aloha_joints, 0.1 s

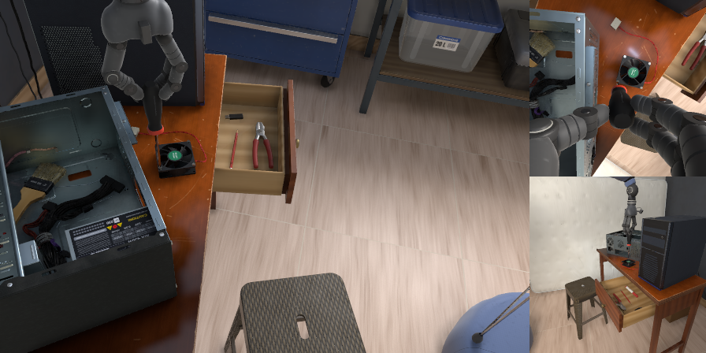R joints 116 57 -133 58 -81 24 -85, 787 -802 921, -2 2 -100, -99 13 2, 22, tips 0 -20 174, 15 24 176, -15 25 177. Torso joints 600. Camera 1034 -144 1470, -42 -51 -75, -82 56 8
[2.029, 0.992, -2.320, 1.013, -1.414, 0.411, -1.486, 0.15, 0.000, -0.020, 0.174, 0.015, 0.024, 0.176, -0.015, 0.025, 0.177, 0.600]

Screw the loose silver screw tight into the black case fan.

[1.998, 1.023, -2.264, 1.024, -1.406, 0.377, -1.059, 0.05, 0.000, 0.008, 0.160, 0.015, 0.000, 0.168, -0.015, -0.001, 0.167, 0.599]
